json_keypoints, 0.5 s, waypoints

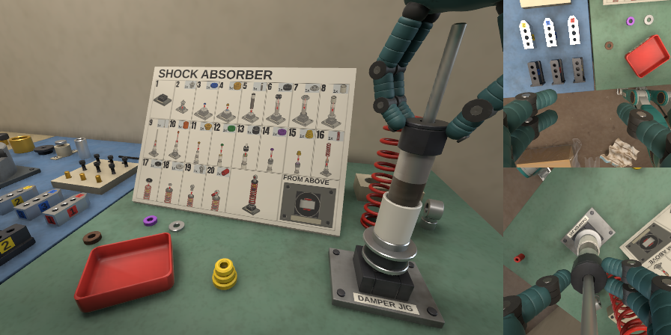R 458 -40 229, 1 -1 -100, 56 83 0, 30, tips 0 -24 145, 12 22 146, -12 24 147. L 316 464 307, 0 0 -100, 0 -100 0, 60, tips 0 39 145, 12 -38 146, -12 -38 146. Base. Head 22 25. Camera 193 34 277, 84 34 -42, 37 -93 0
{"right": {"points": [457.1, -39.2, 348.6, 444.1, -61.2, 228.7, 472.5, -19.5, 228.6], "thumb": [0.0, -24.1, 145.3], "index": [11.5, 22.3, 146.3], "middle": [-11.5, 24.4, 146.7]}, "left": {"points": [316.4, 464.0, 427.5, 316.3, 424.3, 307.4, 316.5, 503.9, 307.5], "thumb": [0.0, 39.0, 145.3], "index": [11.5, -37.7, 146.1], "middle": [-11.5, -37.7, 146.1]}, "base": [0.0, 0.0, 0.000], "head": [0.380, 0.431]}

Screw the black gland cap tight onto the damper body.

{"right": {"points": [458.1, -37.9, 348.6, 445.6, -49.5, 228.6, 472.4, -28.9, 228.6], "thumb": [0.0, -4.7, 138.7], "index": [11.5, 9.2, 142.2], "middle": [-11.5, 9.4, 141.7]}, "left": {"points": [316.4, 463.8, 427.6, 316.3, 424.0, 307.6, 316.4, 504.0, 307.6], "thumb": [0.0, 39.3, 145.4], "index": [11.5, -38.0, 146.1], "middle": [-11.5, -38.0, 146.1]}, "base": [0.0, -0.2, 0.000]}
